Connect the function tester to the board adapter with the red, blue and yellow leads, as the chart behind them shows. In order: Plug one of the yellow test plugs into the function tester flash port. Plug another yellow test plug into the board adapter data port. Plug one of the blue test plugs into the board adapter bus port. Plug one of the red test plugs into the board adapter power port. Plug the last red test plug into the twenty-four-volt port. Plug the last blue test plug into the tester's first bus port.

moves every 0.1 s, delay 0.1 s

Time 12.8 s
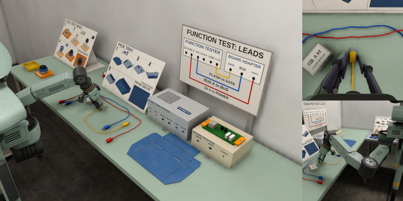C533 R434725584529592527567501426031e335697543

R499503499
R498502499
R498501499
hold
hold
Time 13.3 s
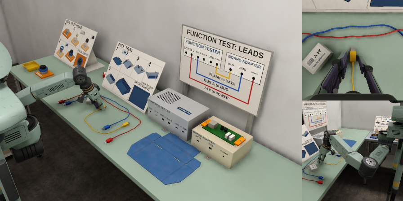C533 R434725584529592526567501426031e335697543

hold
R500501500500500500469
hold
hold
hold
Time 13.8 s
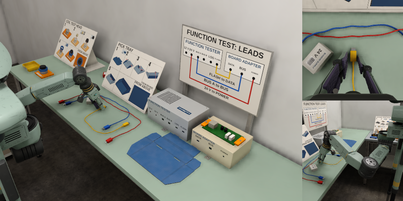C533 R434725584528592527567501426020e334697542

hold
hold
hold
hold
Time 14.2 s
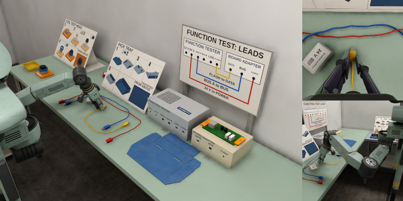C533 R434725584528592526567501426016e334697543

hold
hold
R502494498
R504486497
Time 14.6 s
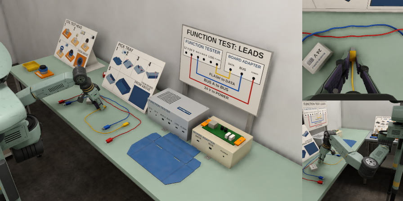C533 R434724584529592526567500426016e335696543

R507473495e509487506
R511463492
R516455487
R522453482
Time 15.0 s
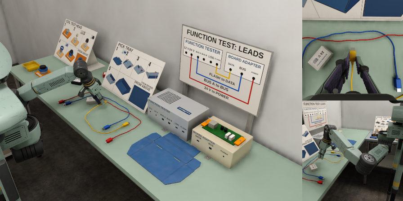C533 R438710581528592526567501426017e340688545

R528457478499499500500
R532462475
R536469472
R539476469
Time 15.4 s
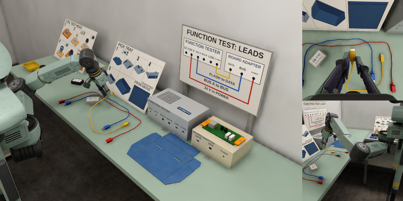C533 R451694571528592526568500427016e352675549

R542484466
R543490465
R544496465
R543499465e542489503
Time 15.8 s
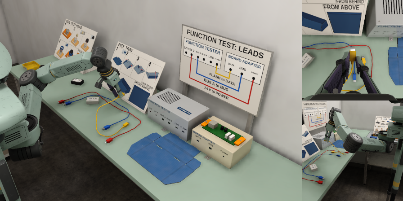C533 R468690557528593526568500427016e368667551

R544500464e544490501
R543500465e544489498
R543500465e545489495
R544500464e547489492
